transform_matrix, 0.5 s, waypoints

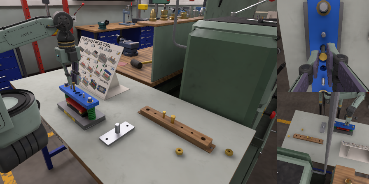R 512 257 164, 0 1 -100, 100 -1 0, 11. Base. Camera 198 -429 485, 65 60 -47, 68 -73 2
matrix: 0.009 1.000 -0.004 0.512 1.000 -0.009 0.008 0.257 0.008 -0.004 -1.000 0.164; gripper: 0.011
base: 0.000 0.000 0.000

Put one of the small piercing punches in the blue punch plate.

matrix: 0.009 1.000 -0.005 0.512 1.000 -0.009 0.008 0.257 0.008 -0.005 -1.000 0.136; gripper: 0.000
